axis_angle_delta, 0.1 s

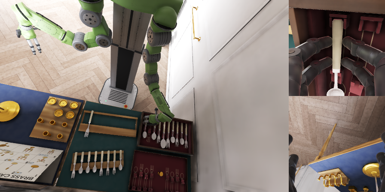R 188 -619 260, 8 -30 -95, 49 84 -23, 126, tips 18 -74 147, 18 74 147, -18 74 147, -18 -74 147. L 434 324 31, 2 -36 -93, -8 93 -37, 14, tips 19 15 147, 18 -14 146, -18 -14 146, -18 15 146. Base. Camera 767 127 1100, -46 11 -88, -20 95 22

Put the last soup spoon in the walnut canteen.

right position: 0.0 0.0 0.0
left position: 0.1 0.4 1.3; rotation: 0.92 0.39 0.00 0.4; gripper: 1.5; thumb: 0.0 -0.1 0.0; index: 0.0 -0.2 0.0; middle: 0.0 -0.1 0.0; ring: 0.0 -0.1 0.0
base: 0.0 0.0 0.0
